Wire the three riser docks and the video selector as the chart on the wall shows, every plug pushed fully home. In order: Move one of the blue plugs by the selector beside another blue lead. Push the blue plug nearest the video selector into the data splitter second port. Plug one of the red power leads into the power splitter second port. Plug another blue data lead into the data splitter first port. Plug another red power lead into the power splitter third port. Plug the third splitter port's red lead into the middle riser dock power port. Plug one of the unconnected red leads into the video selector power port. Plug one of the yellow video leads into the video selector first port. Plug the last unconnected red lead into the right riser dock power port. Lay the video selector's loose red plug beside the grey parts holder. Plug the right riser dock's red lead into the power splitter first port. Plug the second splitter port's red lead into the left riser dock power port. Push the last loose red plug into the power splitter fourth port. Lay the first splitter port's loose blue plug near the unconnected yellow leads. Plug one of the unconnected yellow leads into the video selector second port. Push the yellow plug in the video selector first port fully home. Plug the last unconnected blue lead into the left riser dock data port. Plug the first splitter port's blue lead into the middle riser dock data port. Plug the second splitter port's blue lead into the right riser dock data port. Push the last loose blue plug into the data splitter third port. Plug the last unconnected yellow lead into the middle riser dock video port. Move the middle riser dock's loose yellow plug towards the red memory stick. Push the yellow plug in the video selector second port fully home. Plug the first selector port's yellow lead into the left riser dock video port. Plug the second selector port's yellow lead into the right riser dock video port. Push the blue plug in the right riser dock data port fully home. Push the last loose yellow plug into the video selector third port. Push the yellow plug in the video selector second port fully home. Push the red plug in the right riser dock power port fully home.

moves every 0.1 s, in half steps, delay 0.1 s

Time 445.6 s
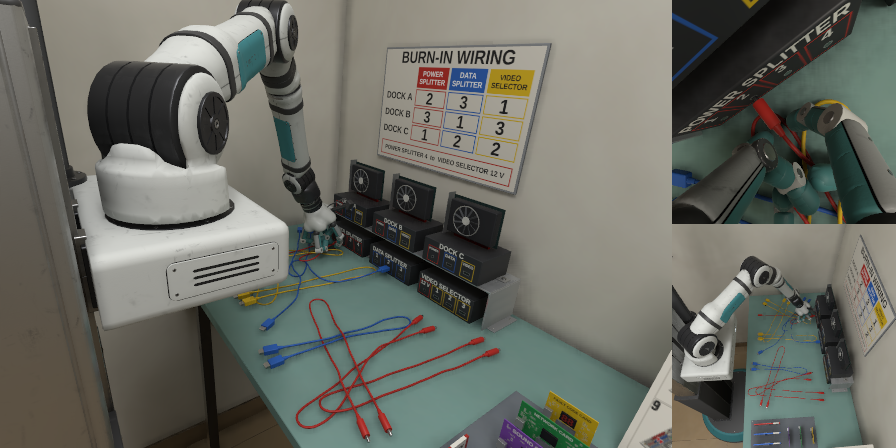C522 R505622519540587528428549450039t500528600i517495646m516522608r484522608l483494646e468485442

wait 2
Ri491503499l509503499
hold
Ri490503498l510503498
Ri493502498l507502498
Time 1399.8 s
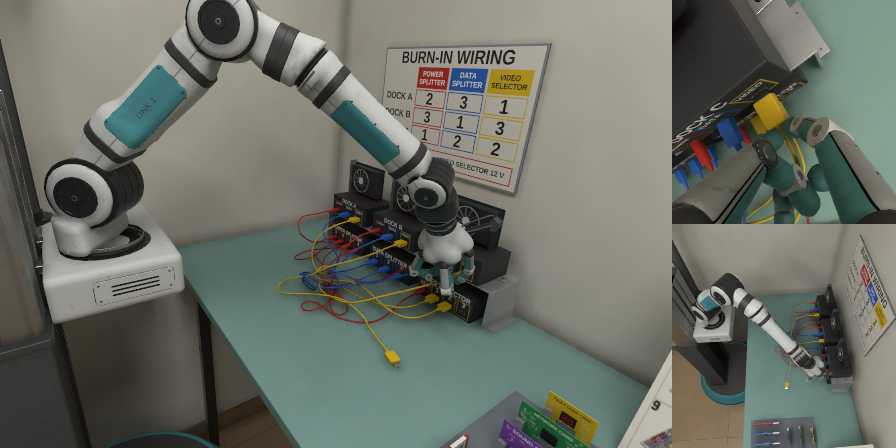C522 R568598429538587530427548452039t500528599i509499647m516522608r484522608l492499647e459487411

hold
R508496505
R513496507
R515498509
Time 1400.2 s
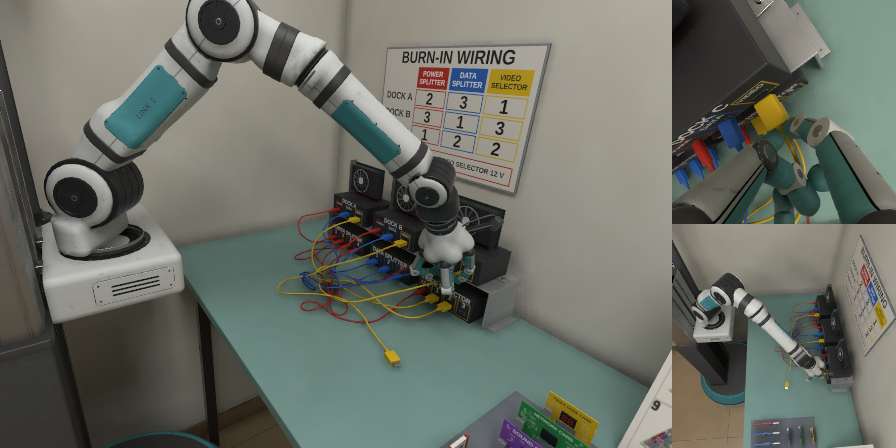C522 R568597429538587530427548452039t500528600i509500647m516522608r484522608l492500647e459487411

R515498509
R515496511
R517496513
R515498513i492493495l507493496
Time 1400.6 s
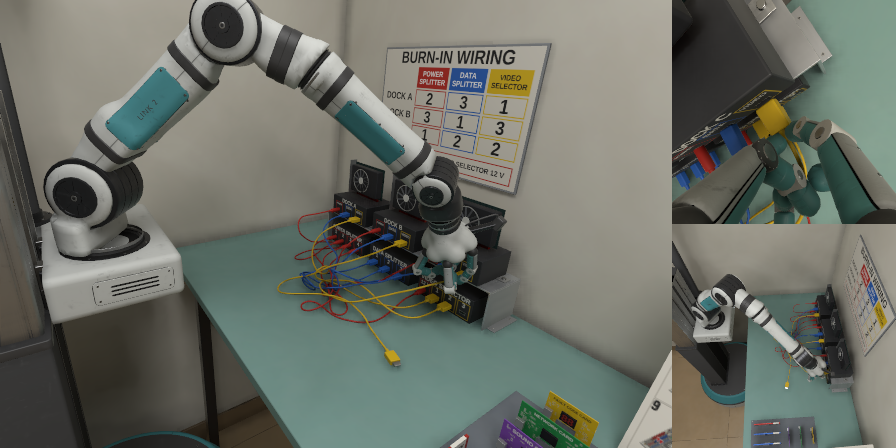C522 R570597430538588530427548452039t500528599i509503646m516522608r484522608l492503646e460488412

R515496511i489489494l509488495
Ri487489493
R513496509i485490492l511489494
Ri483491492l514489494
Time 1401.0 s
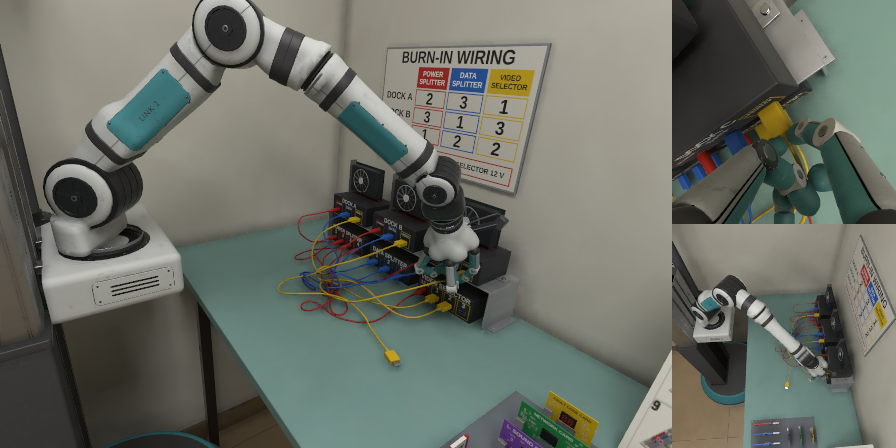C522 R571598431538588530427548452039t500528600i509505644m516522608r484522608l491505644e461489412

Ri482491492l516490494
R511494507
R502496502
R494498496
R494498496
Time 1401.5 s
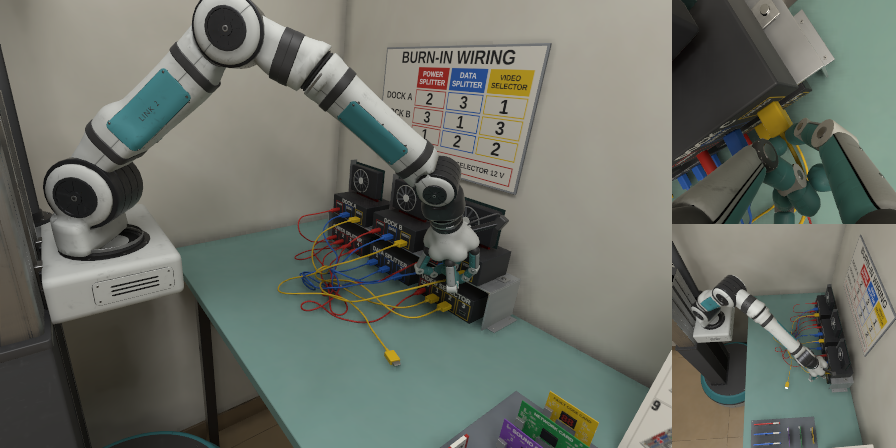C522 R570598430538588530427548452039t500528599i508503645m516522608r484522608l491503645e460488412

Ri493494497l508494498
Ri489494495l512494495
Ri485494492l516493493
R502496502i481493489l519492490
